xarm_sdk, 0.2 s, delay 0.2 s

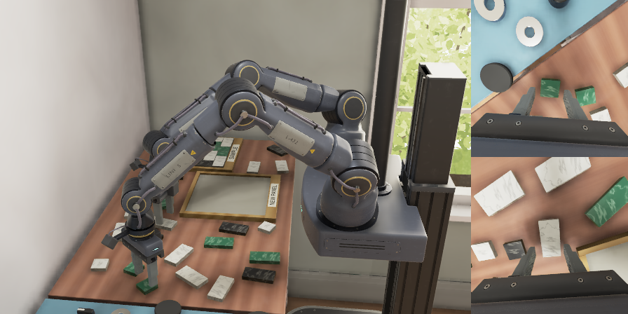R 573 89 41, 0 0 -100, -26 -97 0, 52. L 551 360 42, 0 0 -100, 76 -65 0, 52. Base. Camera 189 1340 864, 12 -89 -44, -99 -13 -2
right.set_servo_cartesian([572.7, 88.8, 41.3, 180.0, 0.2, -15.1])
right.set_gripper_position(399)
left.set_servo_cartesian([551.3, 360.0, 42.0, 179.8, -0.2, 49.6])
left.set_gripper_position(403)
base.move(0.0, 0.0, 0.0)

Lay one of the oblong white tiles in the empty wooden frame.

right.set_servo_cartesian([584.1, 82.5, 27.2, 180.0, 0.0, -15.0])
left.set_servo_cartesian([550.8, 360.3, 42.2, 179.8, -0.2, 49.6])
